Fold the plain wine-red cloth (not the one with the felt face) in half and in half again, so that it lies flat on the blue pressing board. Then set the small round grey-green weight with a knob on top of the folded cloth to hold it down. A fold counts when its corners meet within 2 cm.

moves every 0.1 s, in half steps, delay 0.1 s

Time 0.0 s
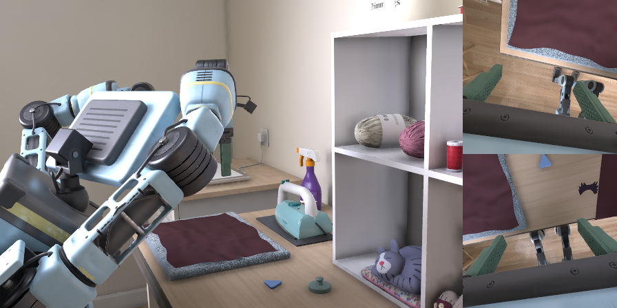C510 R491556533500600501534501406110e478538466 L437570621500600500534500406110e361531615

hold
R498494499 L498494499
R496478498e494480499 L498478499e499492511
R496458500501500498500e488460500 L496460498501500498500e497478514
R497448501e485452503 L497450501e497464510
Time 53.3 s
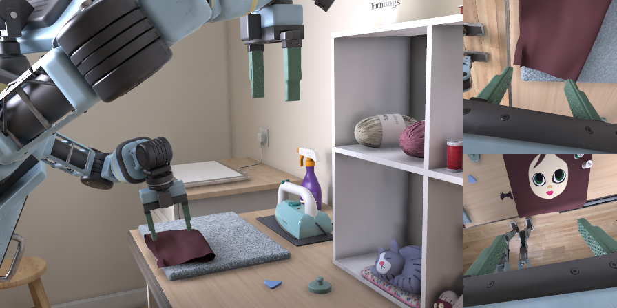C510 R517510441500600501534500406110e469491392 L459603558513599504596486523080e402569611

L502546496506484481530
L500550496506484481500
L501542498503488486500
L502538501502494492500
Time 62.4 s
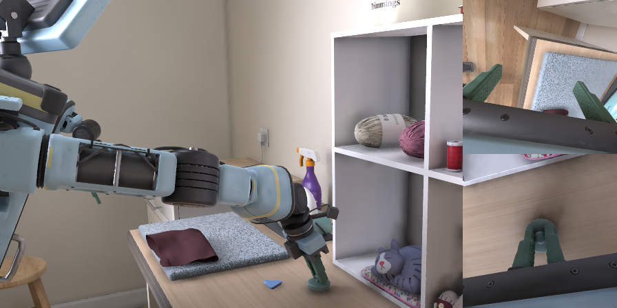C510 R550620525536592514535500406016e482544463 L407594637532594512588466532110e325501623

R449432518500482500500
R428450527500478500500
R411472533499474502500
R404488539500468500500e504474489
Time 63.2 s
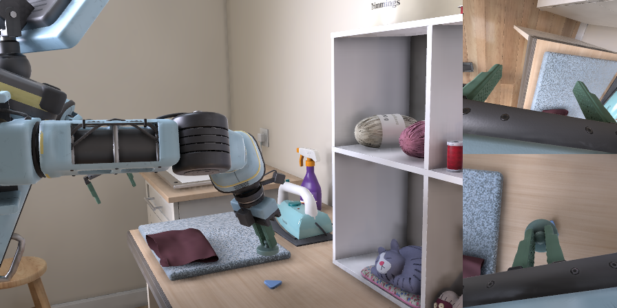C510 R518604538530592526565500424016e487528452 L407594637532594512588466532110e325501623

R397498542500468500500
R396500541500468500500
R397500539500468500500
R399498538500468500500
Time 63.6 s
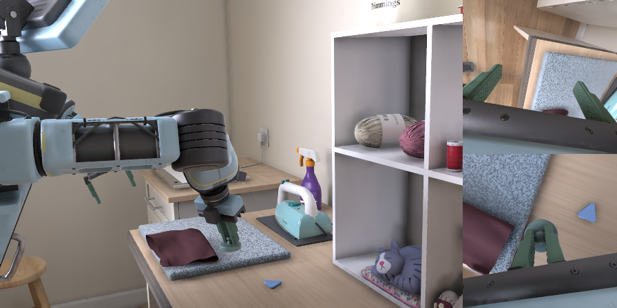C510 R496604548523592532582500442016e486528457 L407594637532594512588466532110e325501623

R406498538502466501500
R416498534502466501500
R425502529500472500500e486498534
R434510525500480500500e485502535
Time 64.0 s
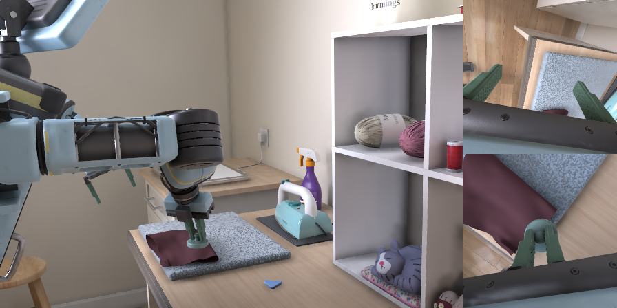C510 R475604556514592537594500465016e484528464 L407594637532594512588466532110e325501623

R446526520500488500500
R454546518
R468544512
R485522506
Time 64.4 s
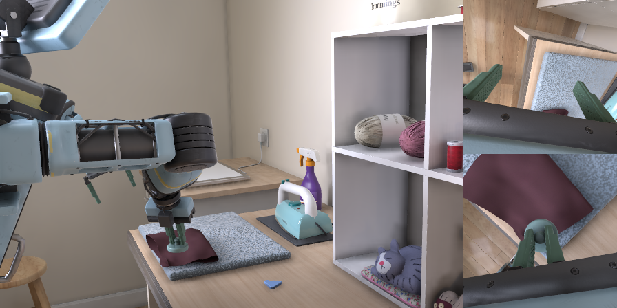C510 R463610561510592538597500475016e480531472 L407594637532594512588466532110e325501622

hold
hold
hold
R504506502
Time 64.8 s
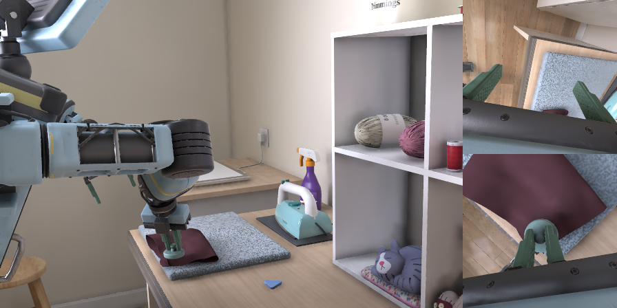C510 R461613562510592538597500474016e479533473 L407594637532594512588466532110e325501622

R506514506
R502518505
R496518503
R495510502
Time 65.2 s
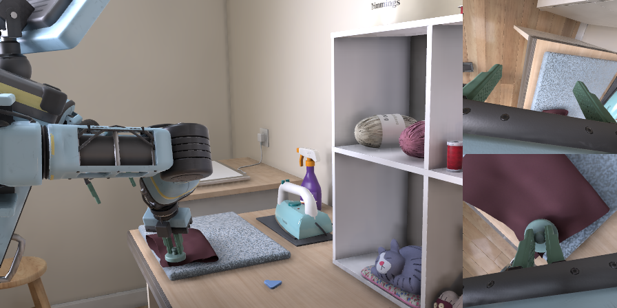C510 R461616563510592538597500474016e478535474 L407594637532594512588466532110e325501623

R497502501
hold
hold
R500500500500500500514
R500502500
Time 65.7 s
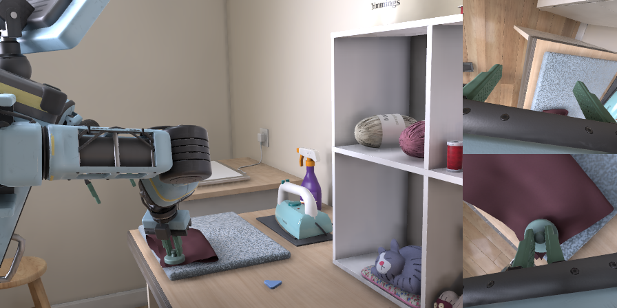C510 R461617563510592538597500474016e478536475 L407594637532594512588466532110e325501623

hold
hold
R500498500500500500514
R500494500
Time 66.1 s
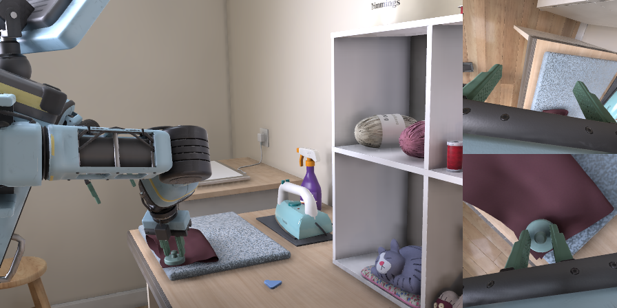C510 R461617563510592538597500474030e478537475 L407594637532594512588466532110e325501623

R500480500
R501458498
R499440497500500500505
R498432495
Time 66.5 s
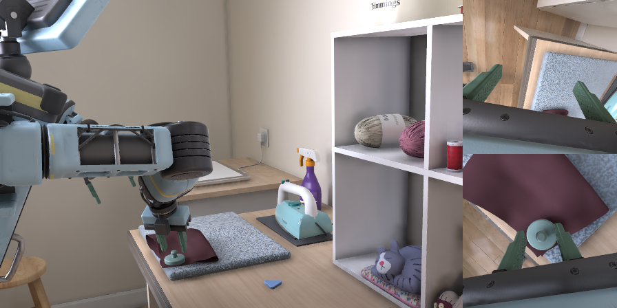C510 R461612563510592538597500474044e479534474 L407594637532594512588466532110e325501623

R488428484500500500511
R474426468
R462426452499500502509
R456430442
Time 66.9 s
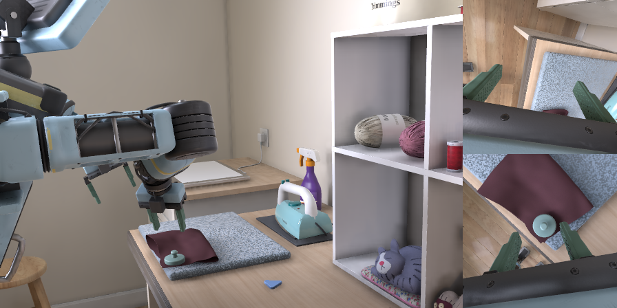C510 R458596559510592538597500474060e481523470 L407594637532594512588466532110e325501623

R462446452
R481476476
hold
hold
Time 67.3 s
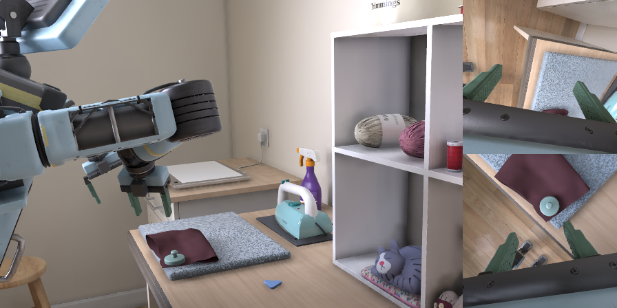C510 R451585550510592538597500474070e483516464 L407594637532594512588465532110e325501623

hold
hold
hold
hold
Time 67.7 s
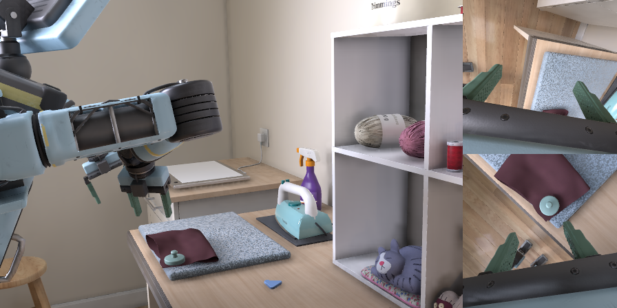C510 R451586550509592538597501474070e483516464 L407594637532594512588466532110e325501623

hold
hold
hold
hold
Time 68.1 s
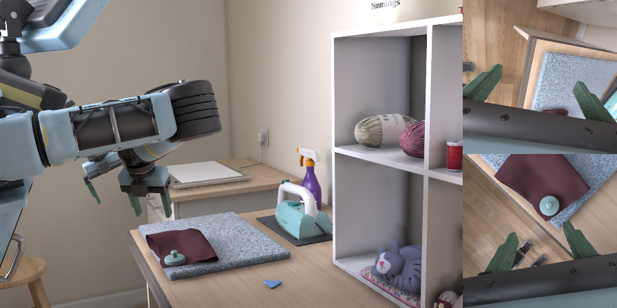C510 R451586550509592538597501474070e483516464 L407594637532594512588466532110e325501623

hold
hold
hold
hold
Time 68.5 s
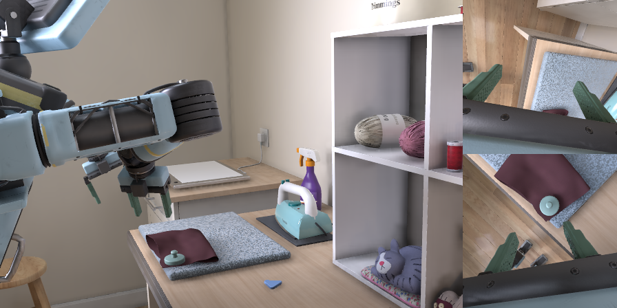C510 R451586550509592538597501474070e483516464 L407594637532594512588466532110e325501623

done
